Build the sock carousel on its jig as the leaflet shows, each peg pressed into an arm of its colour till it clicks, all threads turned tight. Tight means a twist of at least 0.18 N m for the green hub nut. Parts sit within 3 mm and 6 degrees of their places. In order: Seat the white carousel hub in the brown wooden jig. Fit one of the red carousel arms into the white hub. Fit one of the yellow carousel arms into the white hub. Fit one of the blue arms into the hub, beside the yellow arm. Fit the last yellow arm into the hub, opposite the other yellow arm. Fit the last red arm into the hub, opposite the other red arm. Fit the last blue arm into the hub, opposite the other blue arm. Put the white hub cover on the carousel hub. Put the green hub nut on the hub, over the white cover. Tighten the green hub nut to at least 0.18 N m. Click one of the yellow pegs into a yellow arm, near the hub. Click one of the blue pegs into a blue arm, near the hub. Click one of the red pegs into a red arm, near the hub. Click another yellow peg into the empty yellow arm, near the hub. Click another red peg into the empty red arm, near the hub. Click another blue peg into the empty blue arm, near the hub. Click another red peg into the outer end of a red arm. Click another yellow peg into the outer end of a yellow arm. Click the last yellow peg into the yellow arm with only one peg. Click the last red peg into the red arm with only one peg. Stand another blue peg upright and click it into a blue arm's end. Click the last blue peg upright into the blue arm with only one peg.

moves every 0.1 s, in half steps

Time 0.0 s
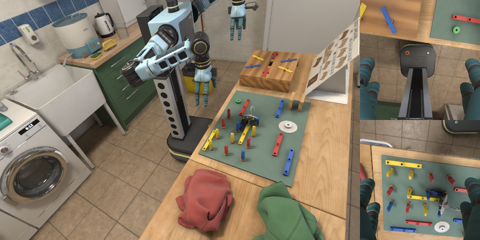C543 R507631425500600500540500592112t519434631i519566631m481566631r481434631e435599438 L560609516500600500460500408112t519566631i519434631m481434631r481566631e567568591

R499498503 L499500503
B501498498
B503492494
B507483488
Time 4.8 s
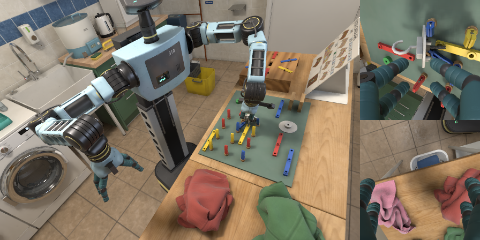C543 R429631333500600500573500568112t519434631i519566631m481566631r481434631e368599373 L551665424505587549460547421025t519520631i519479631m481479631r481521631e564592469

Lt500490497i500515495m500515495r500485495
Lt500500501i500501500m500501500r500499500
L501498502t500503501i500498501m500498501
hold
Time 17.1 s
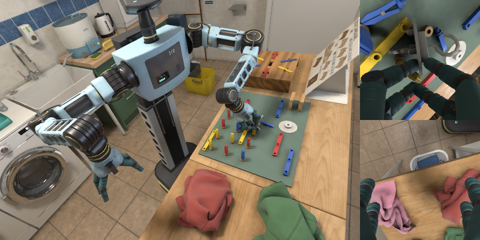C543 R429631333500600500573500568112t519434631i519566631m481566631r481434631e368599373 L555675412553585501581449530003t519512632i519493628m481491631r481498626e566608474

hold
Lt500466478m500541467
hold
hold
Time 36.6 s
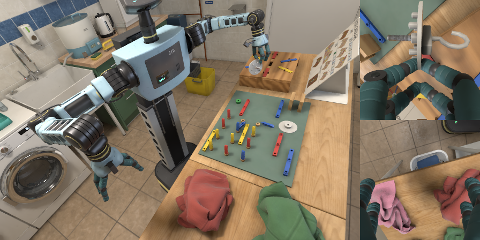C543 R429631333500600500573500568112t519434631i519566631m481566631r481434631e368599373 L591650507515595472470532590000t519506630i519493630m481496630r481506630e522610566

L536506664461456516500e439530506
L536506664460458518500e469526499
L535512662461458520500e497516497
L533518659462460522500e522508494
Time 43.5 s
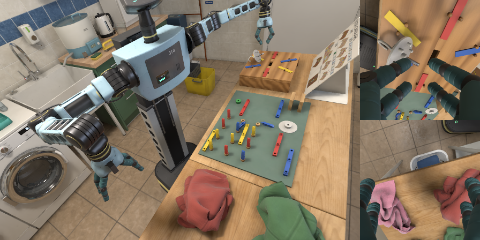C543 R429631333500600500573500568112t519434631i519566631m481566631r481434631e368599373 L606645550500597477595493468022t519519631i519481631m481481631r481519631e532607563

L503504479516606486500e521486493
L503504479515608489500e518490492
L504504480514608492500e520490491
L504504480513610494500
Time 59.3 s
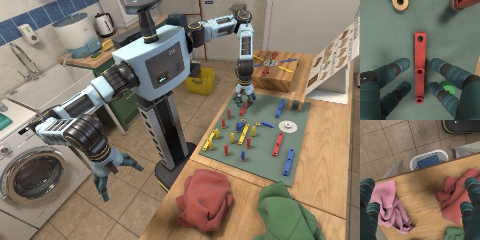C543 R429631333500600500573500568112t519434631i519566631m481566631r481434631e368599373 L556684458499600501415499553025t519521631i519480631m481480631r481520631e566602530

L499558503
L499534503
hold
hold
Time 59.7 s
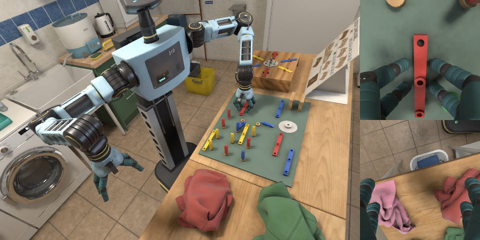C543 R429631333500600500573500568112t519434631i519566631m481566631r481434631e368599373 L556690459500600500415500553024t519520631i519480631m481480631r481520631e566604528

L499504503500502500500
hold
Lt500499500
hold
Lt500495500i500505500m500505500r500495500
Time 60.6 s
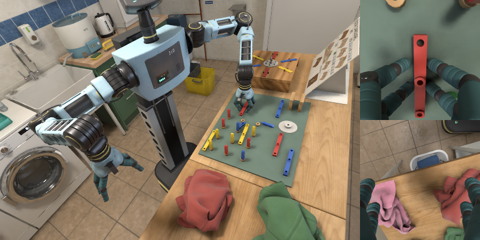C543 R429631333500600500573500568112t519434631i519566631m481566631r481434631e368599373 L556690458500600500416500554019t519516632i519481632m481485631r481515631e566604528

Lt500494499i500507499m500502500r500498500
Lt500494500i500508499m500500499r500501500
Lt500500499
Lt500499499i500504499m500503499r500497499
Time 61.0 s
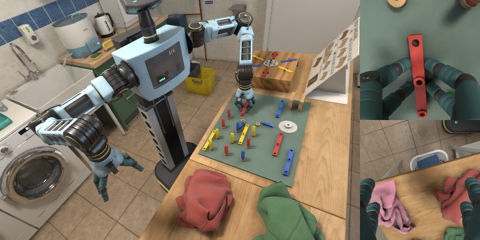C543 R429631333500600500573500568112t519434631i519566631m481566631r481434631e368599373 L556690458500600499415501553014t519512632i519482632m481485631r481516632e566604528

Lt500490495i500518493m500518493r500483493
Lt500480490i500530484m500530485r500470484
Lt500476486i500539476m500536477r500464477
Lt500478488m500536477
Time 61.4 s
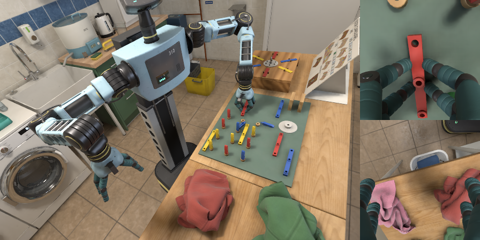C543 R429631333500600500573500568112t519434631i519566631m481566631r481434631e368599373 L556690458500600499415501553009t519509630i519483631m481487631r481513630e566604528

Li500537477r500466478
hold
hold
L498480505
L500458509501494502500
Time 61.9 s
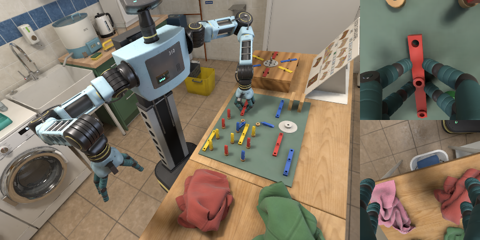C543 R429631333500600500573500568112t519434631i519566631m481566631r481434631e368599373 L556688459500600500415500553009t519509630i519484631m481487631r481513630e566604528

L514436522500472500500
L528430538500446500500
L546436556500418500500
L557448571500398500500
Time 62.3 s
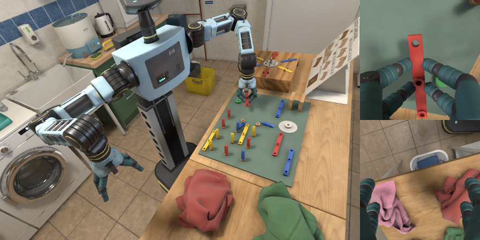C543 R429631333500600500573500568112t519434631i519566631m481566631r481434631e368599373 L561677465500600499403500523009t519509630i519484631m481487631r481513630e562601537

L563456579500386500500
L563462581500384500500
L563462581503384501500
L563462581503384501500e450496549
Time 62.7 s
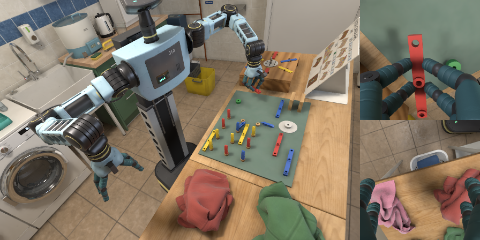C543 R429631333500600500573500568112t519434631i519566631m481566631r481434631e368599373 L572671479500600500411499455009t519509630i519484631m481487631r481513630e553598549

Re500496500 L563462581502382499500e452500544
L563462581502382499500e456504538
L563464579500384500500
L563468579500384500500
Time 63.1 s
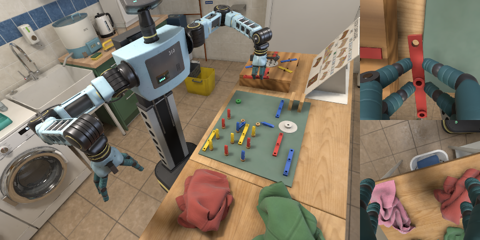C543 R429631333500600500573500568112t519434631i519566631m481566631r481434631e368599373 L583664492500600499460499408009t519509630i519484631m481487631r481513630e545598556

L563476579502384499500
L563484581502384499500
L563492581502384499500e485502507
L563496581502384499500e491504504
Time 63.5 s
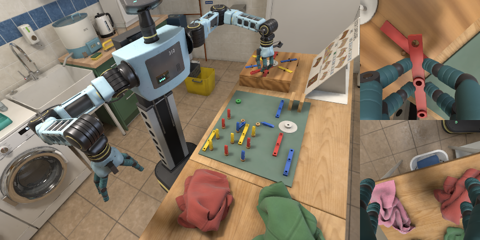C543 R429631333500600500573500568112t519434631i519566631m481566631r481434631e368599373 L595662506500600499528500404009t519509630i519484631m481487631r481513630e541597559

L562502577502386499500e497510499
L557508571502394499500
L542522553502422499500
L525532535502450499500
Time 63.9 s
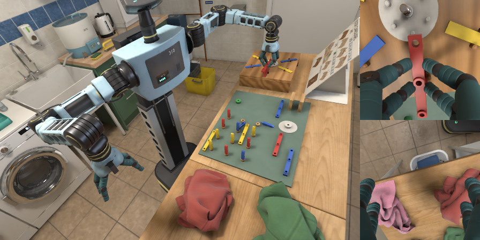C543 R429631333500600500573500568112t519434631i519566631m481566631r481434631e368599373 L603663516499600500574500432009t519509630i519484631m481487631r481513630e541598559

L512528517
hold
L499504503
hold
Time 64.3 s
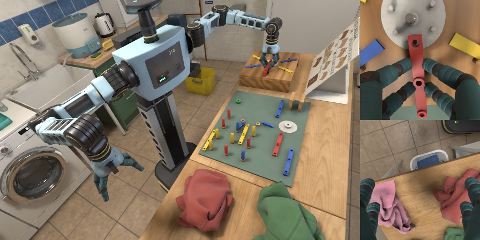C543 R429631333500600500573500568112t519434631i519566631m481566631r481434631e368599373 L605667518499600500580501440009t519509630i519484631m481487631r481513630e542598559

L496498502499500498500
L498498501
hold
L497502499501500502500
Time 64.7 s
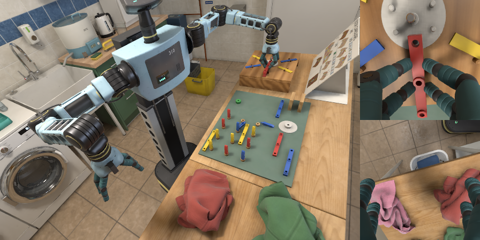C543 R429631333500600500573500568112t519434631i519566631m481566631r481434631e368599373 L605667518500600500580500440009t519509630i519484631m481487631r481513630e541598559

L497506499502498504500
L497510499
L497512499t499479489i500537477m500536476
L497516499
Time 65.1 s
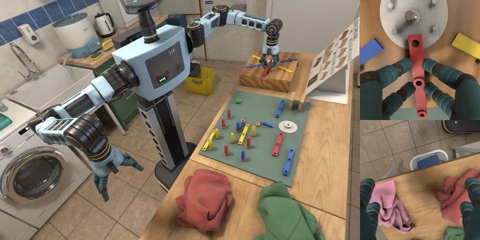C543 R429631333500600500573500568112t519434631i519566631m481566631r481434631e368599373 L605668518498600501581502441009t519509630i519484631m481487631r481513630e542598558

L498518501
L498514501
L498508501
hold
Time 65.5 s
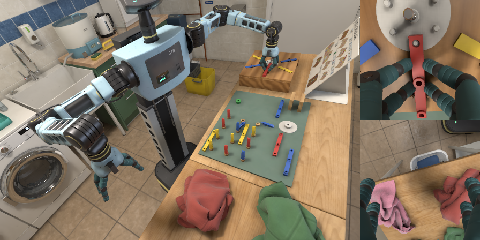C543 R429631333500600500573500568112t519434631i519566631m481566631r481434631e368599373 L605671518498600501581502441009t518510630i519484631m481487631r481512630e543598558

hold
Lt500484492i500529485m500529484r500473485
L499498503t500494498i500511496m500510496r500490496
Lt500501500i500499500m500499500r500501500
Lt500503500i500497500m500497500r500503500
Lt500505500i500495500m500495500r500505500
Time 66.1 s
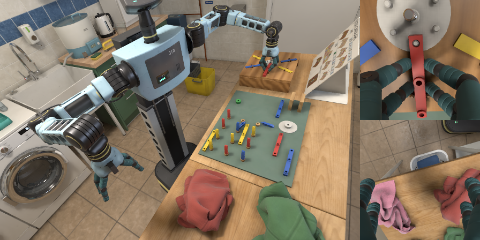C543 R429631333500600500573500568112t519434631i519566631m481566631r481434631e368599373 L605671518498600501581502441014t518512630i519482631m481485631r481515631e543598558

L498496501t500508500i500495500m500494500r500506500
L498478501i500497500m500496500r500504500
L496458495498502501500i500501500
L487446482498514501500t500501501
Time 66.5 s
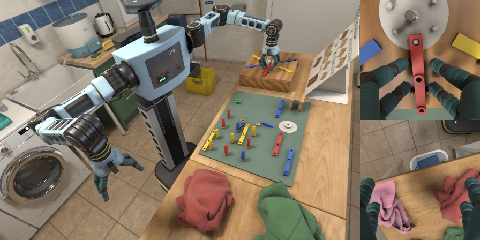C543 R429631333500600500573500568112t519434631i519566631m481566631r481434631e368599373 L605668518498600501580502441025t518520630i519478631m481480631r481520631e542598558

L475450461498532501500
L456464428500558500500
L440482398500580500500e518502485
L428496377498598501500e529504478
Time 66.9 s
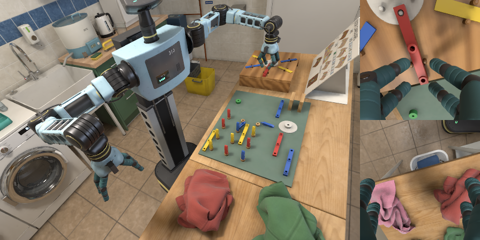C543 R429631333500600500573500568112t519434631i519566631m481566631r481434631e368599373 L599661507499600501560501420024t518520631i519480631m481480631r481520631e543597558

L420504365498606501500e542504467
L417506362496610502500e553502456
L416508360496612502500
L416510360496612502500
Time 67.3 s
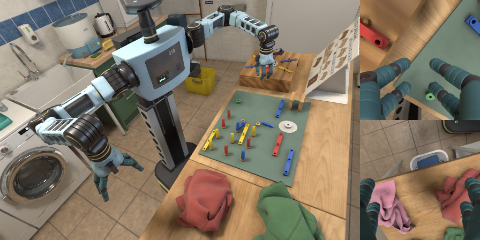C543 R429631333500600500573500568112t519434631i519566631m481566631r481434631e368599373 L585662484499600501501501400023t518520631i519480631m481480631r481520631e551598551

L416510360496612502500
L416510360496612502500
L418510359496612502500e572502383
L418512359497612499500e565498369
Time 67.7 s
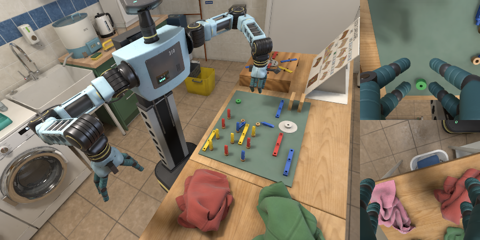C543 R429631333500600500573500568112t519434631i519566631m481566631r481434631e368599373 L571664460499600501439500420023t518520631i519480631m481480631r481520631e564599535

L418512359497612499500
L416510360497612499500
L416510360496612502500
L416510360496612502500
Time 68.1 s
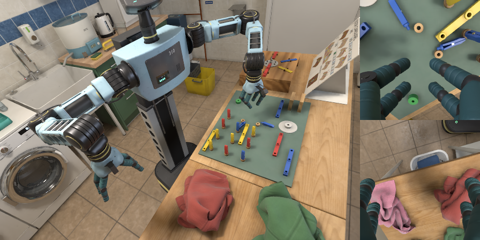C543 R429631333500600500573500568112t519434631i519566631m481566631r481434631e368599373 L559665439500600501406501467023t518520631i519480631m481480631r481520631e572599509

L418512364496610502500
L425516374498600501500
L435522391497586499500
L454534424496560500500
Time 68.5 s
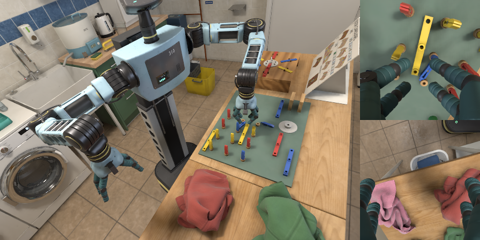C543 R429631333500600500573500568112t519434631i519566631m481566631r481434631e368599373 L545668414500600502406499534023t518520631i519480631m481480631r481520631e570601484

L474540457496536500500
L490532483
L498516495498506501500
L498506501498502501500
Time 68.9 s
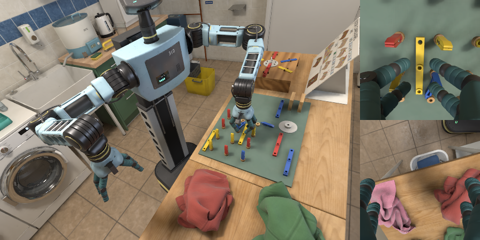C543 R429631333500600500573500568112t519434631i519566631m481566631r481434631e368599373 L542674408500600500412500548023t518520631i519480631m481480631r481520631e568604478

hold
hold
hold
hold
hold
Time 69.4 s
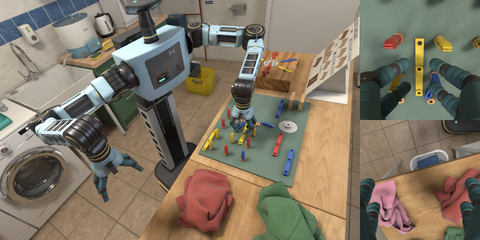C543 R429631333500600500573500568112t519434631i519566631m481566631r481434631e368599373 L541674408500600500413500549023t518520631i519480631m481480631r481520631e568604478

L502498505
hold
hold
hold
hold
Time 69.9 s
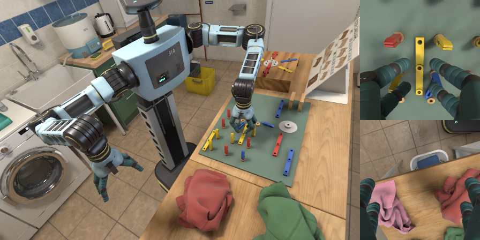C543 R429631333500600500573500568112t519434631i519566631m481566631r481434631e368599373 L542674408500600500413500549023t518520631i519480631m481480631r481520631e568604479

L501518502
L501536502
L501562502
L501574502e491524484
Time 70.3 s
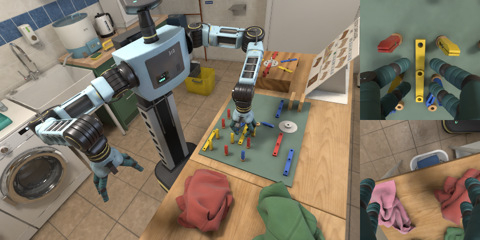C543 R429631333500600500573500568112t519434631i519566631m481566631r481434631e368599373 L542681408500600500413499549023t518520631i519480631m481480631r481520631e567606478

L499572503e491528489
L499558503e492524493
L499536503e495514494
Le498504495
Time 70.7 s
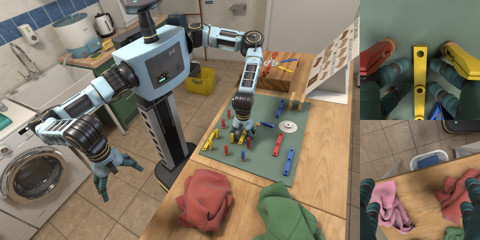C543 R429631333500600500573500568112t519434631i519566631m481566631r481434631e368599373 L542690408500600500413500549023t518520631i519480631m481480631r481520631e566610476

hold
hold
Lm500501500
Lt500501500
hold
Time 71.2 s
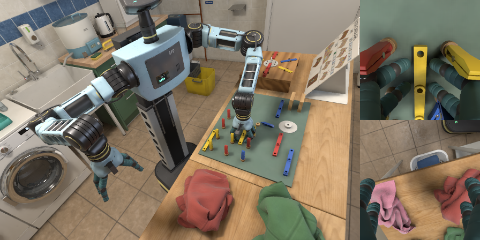C543 R429631333500600500573500568112t519434631i519566631m481566631r481434631e368599373 L542690408500600500413500549023t518520631i519480631m481480631r481520631e566610476

Lt500495500i500505500m500505500r500495500
hold
Li500505500m500505500
Lt500494500i500506500m500505500r500495500
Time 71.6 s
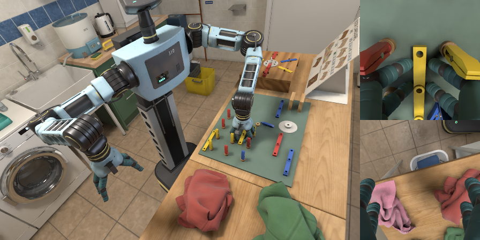C543 R429631333500600500573500568112t519434631i519566631m481566631r481434631e368599373 L541690408499600500413500549018t518518632i519484631m481484631r481516631e566610476

Lt500494499i500505500m500505500
Lt500493499i500505500m500502500r500501500
Lt500492499i500501500m500500499r500501500
Lt500490496i500514494m500514494r500485494
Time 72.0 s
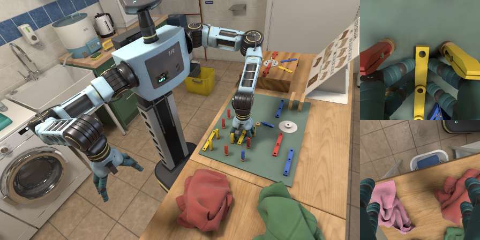C543 R429631333500600500573500568112t519434631i519566631m481566631r481434631e368599373 L541690408499600500413499549013t518516632i519487632m481485631r481516631e566610476

Lt500481491i500527485m500528486r500471485
Lt501474485i500536475m500536477r500463476
Li500535476
L502502504t500476487m500534478r500464477
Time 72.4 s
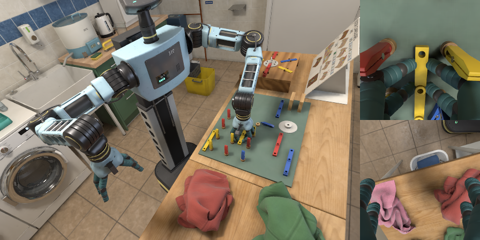C543 R429631333500600500573500568112t519434631i519566631m481566631r481434631e368599373 L541690408500600500413500549009t519514630i519489631m481488630r481513631e566610476

Li500534477
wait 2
L502480504
L502454504
L502420504
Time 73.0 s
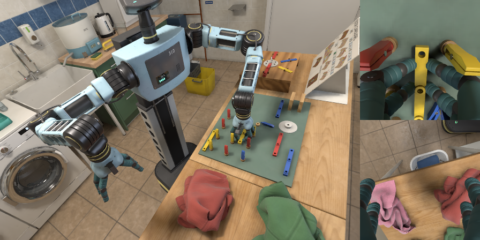C543 R429631333500600500573500568112t519434631i519566631m481566631r481434631e368599373 L542687408500600500413500549009t518514630i519489631m481488630r481513631e567608477

L502398505500498500500
L512396521500482500500
L524406538500462500500
L543434566502434499500
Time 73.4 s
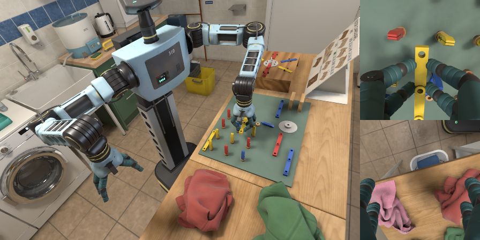C543 R429631333500600500573500568112t519434631i519566631m481566631r481434631e368599373 L543671410500600499409500541009t518514630i519489631m481488630r481513631e569601482

L561460589503410501500
L572480604503394501500
L574488609501386502500
L574490609500384500500
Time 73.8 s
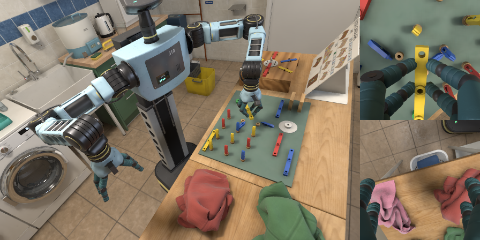C543 R429631333500600500573500568112t519434631i519566631m481566631r481434631e368599373 L554665426500600499401500485009t518514630i519489631m481488630r481513631e572599500

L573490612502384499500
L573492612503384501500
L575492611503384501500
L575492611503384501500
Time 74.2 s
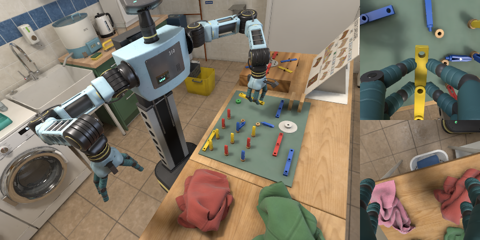C543 R429631333500600500573500568112t519434631i519566631m481566631r481434631e368599373 L567664444500600499432499426009t518514630i519489631m481488630r481513631e570599520

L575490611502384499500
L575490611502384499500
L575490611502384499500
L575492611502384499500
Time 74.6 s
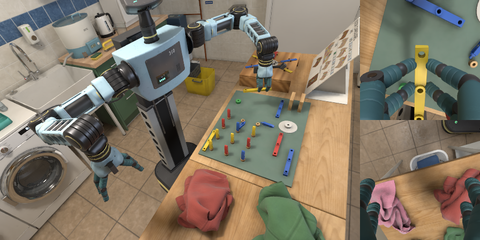C543 R429631333500600500573500568112t519434631i519566631m481566631r481434631e368599373 L580662462500600499494499400009t518514630i519489631m481488630r481513631e562598537

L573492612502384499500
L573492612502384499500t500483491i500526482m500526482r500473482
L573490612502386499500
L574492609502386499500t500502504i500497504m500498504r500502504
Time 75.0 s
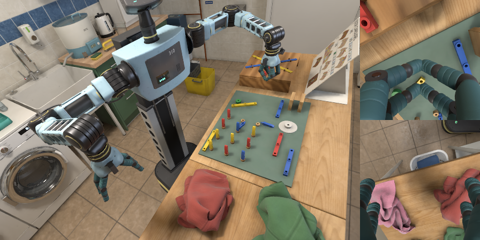C543 R429631333500600500573500568112t519434631i519566631m481566631r481434631e368599373 L591661478500600499551500414000t518507628i519497627m481495628r481505628e555597547

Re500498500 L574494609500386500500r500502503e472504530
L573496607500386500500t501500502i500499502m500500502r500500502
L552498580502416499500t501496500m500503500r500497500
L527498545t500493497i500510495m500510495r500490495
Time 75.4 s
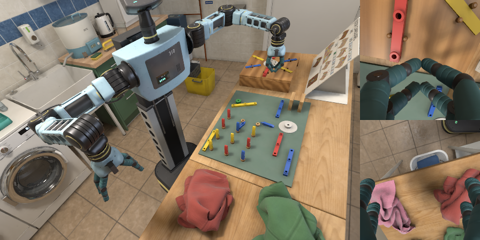C543 R429631333500600500573500568112t519434631i519566631m481566631r481434631e368599373 L605660498500600499595500470000t519508631i519494631m481493631r481507631e550598552

Lt500484491i500523486m500524486r500477486
Lt500491496i500515493m500515493r500486493
Lt500498500i500504499m500504499r500496499
L498496501t500499500i500503499m500503499r500497499
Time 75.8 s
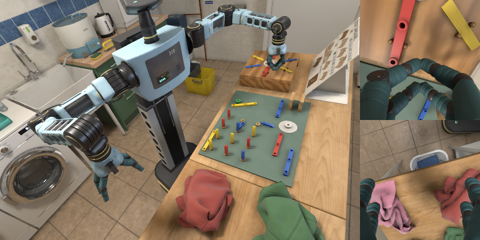C543 R429631333500600500573500568112t519434631i519566631m481566631r481434631e368599373 L606660500500600500597500477000t519507631i519495631m481494631r481506631e550598552

L496482500500502500500t500503499i500498499m500498499r500502499
L489470494500508500500t500510500i500490500m500490500r500510500
L471474480498524501500t500513500i500485500m500486500r500514500
L451490465500542500500
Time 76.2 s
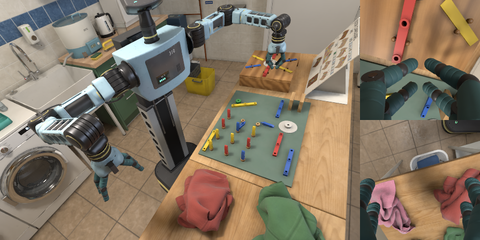C543 R429631333500600500573500568112t519434631i519566631m481566631r481434631e368599373 L604656499500600500596500472012t519516631i519487631m481487631r481514631e550597552

L427512446500566500500
L407526431500586500500
L393536419498600501500r500501500
L384540415499606503500t500499500i500501500r500499500
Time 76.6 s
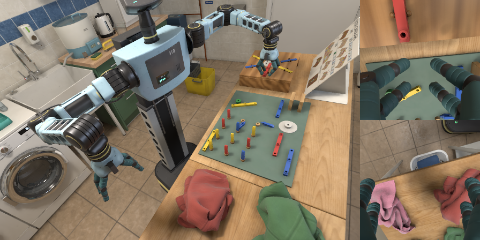C543 R429631333500600500573500568112t519434631i519566631m481566631r481434631e368599373 L591660488501600501574500433025t519521631i519479631m481480631r481521631e550597552

L381540414499606503500i500501500r500499500
L382540415499606503500
L391538420498598501500
L407538431498586501500
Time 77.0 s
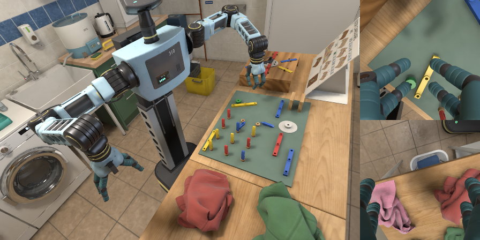C543 R429631333500600500573500568112t519434631i519566631m481566631r481434631e368599373 L571667473501600501521501402023t519520631i519480631m481480631r481520631e555598547

L432540452498560501500
L458540471499536503500
L480528489499516503500
hold
